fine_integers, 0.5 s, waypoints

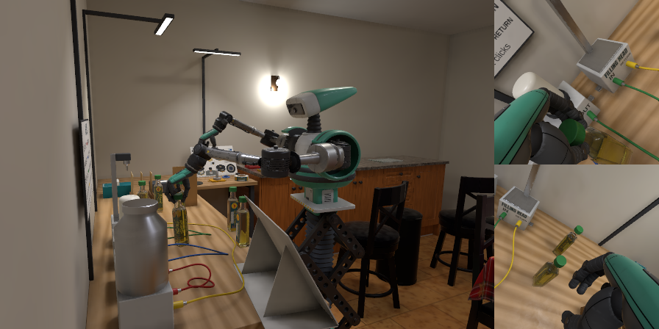R 446 -390 350, 0 1 -100, 100 -4 0, 31, tips 15 24 124, 24 70 125, 6 70 125, -10 40 66, -21 39 60. L 612 27 214, -1 0 -100, -98 18 1, 17, tips 15 -30 124, 25 -60 125, 6 -63 125, -10 -43 56, -22 -42 51. Base. Camera 649 1326 547, -24 -96 -15, -97 24 1
44579,-38971,35028,-22587,-21722,-29,3099,1505,2380,12397,2364,6985,12499,620,6973,12532,-999,4023,6596,-2145,3894,5976,61201,2736,21392,20094,-24023,-54,1712,1463,-2967,12362,2473,-6019,12547,601,-6339,12483,-998,-4331,5561,-2182,-4158,5063,0,0,0

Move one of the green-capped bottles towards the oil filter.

44493,-38966,35040,-22582,-21723,-34,3114,1527,2389,12385,2363,7000,12502,620,6966,12557,-1007,4020,6573,-2119,3895,5977,62236,2698,19420,20134,-24060,34,262,1707,-5386,11515,2166,-4603,12030,544,-5115,11939,-1010,-4357,5541,-2124,-4116,5152,-10,6,1
